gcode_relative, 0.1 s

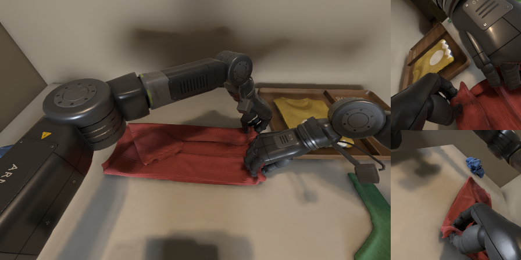R 404 -151 814, 0 7 -100, 0 100 7, 0, tips 17 42 122, 21 58 125, 4 57 125, -13 54 122, -27 55 109. L 543 -154 814, 0 7 -100, 0 100 7, 5, tips 16 -40 123, 21 -60 125, 4 -60 125, -12 -55 122, -28 -57 110. Base. Head 0 36. Camera 200 25 1211, 65 -2 -76, 0 -100 2

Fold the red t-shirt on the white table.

T1 G91 G1 X0.9 Y2.1 Z6.7 A0.0 B0.0 C0.0 S0.0
T2 G91 G1 X-0.3 Y2.4 Z7.3 A0.0 B0.0 C0.0 S0.0
